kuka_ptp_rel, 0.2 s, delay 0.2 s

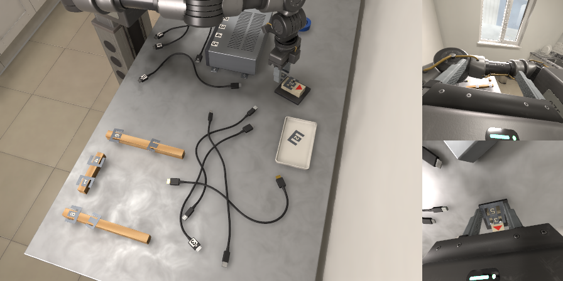R joints 97 -8 -111 56 -75 16 161, 608 -6 59, 4 0 -100, 11 99 0, 47. L joints 86 20 -44 140 -48 -13 -62, 315 -79 455, -2 -100 -7, -100 2 -6, 110. Torso joints 752. Base. Camera 866 -756 940, -31 40 -86, 84 54 -6

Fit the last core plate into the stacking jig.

R: PTP_REL {A1 -0.32, A2 -0.71, A3 -0.79, A4 -2.20, A5 0.26, A6 0.77, A7 -1.31}
R: GRIP(39.6)
